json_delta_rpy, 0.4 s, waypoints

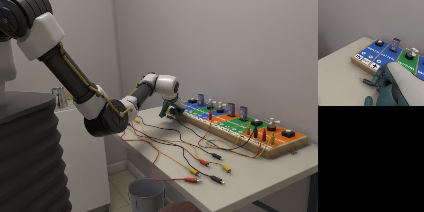R 584 -317 884, 20 44 -87, 91 -41 0, 17, tips 17 25 107, 17 69 108, 6 44 75, -10 40 66, -21 39 60. Base. Camera -509 -701 1261, 90 34 -28, 34 -94 -5

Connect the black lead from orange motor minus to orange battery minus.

{"arm": {"position": {"x": -1.6, "y": 13.2, "z": -9.2}, "rotation": {"roll": 0.1, "pitch": 0.0, "yaw": -5.8}, "grip": 0.50, "thumb": {"thumb_x": -0.7, "thumb_y": -21.7, "thumb_z": 17.0}, "index": {"index_x": -2.1, "index_y": 20.2, "index_z": 16.7}, "middle": {"middle_x": -0.1, "middle_y": 0.1, "middle_z": 0.2}, "little": {"little_x": 0.3, "little_y": 0.0, "little_z": 0.2}}}
